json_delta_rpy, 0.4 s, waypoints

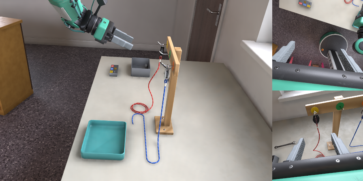R 668 191 299, 90 -11 -42, -11 -99 2, 66. L 503 422 519, 0 0 -100, 0 -100 0, 110. Camera 587 -657 607, 12 85 -51, 99 -10 6

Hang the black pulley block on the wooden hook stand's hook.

{"done": true}
